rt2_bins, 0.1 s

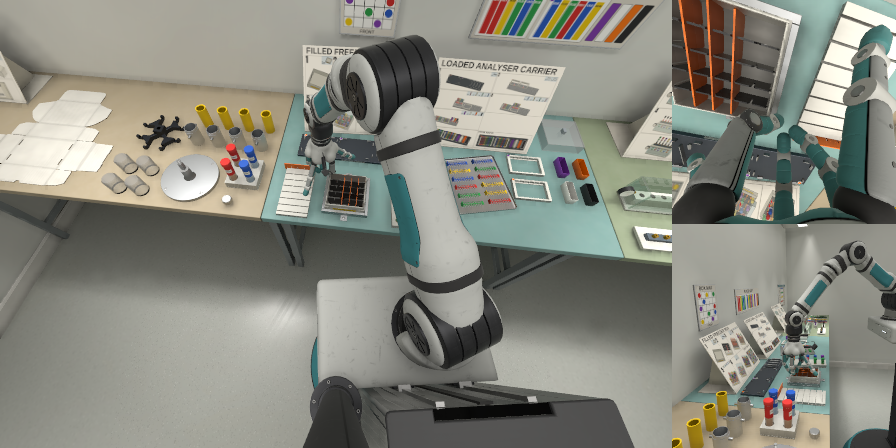R 606 202 84, 1 1 -100, 75 66 1, 12, tips 0 -14 147, 108 -35 134, 8 11 146, -9 12 147, -110 -36 132. Base. Camera 6 185 855, 45 -2 -89, -5 -100 0

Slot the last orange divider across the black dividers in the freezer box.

0 139 142 127 127 128 95 236 128 128 128 128 128 128 128 128 128 128 128 128 128 128 128 128 128 128
